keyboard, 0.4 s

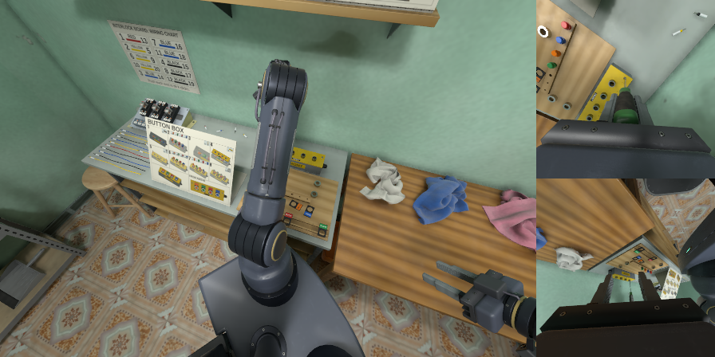R 414 525 80, -35 71 61, -86 0 -50, 45. L 42 567 701, 1 100 2, -16 -2 99, 29. Base. Head 60 55. Camera 1558, 0 82 57, 100 0 0

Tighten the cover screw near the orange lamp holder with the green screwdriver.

R> s1 L> d1 f6 s1 e29 x29
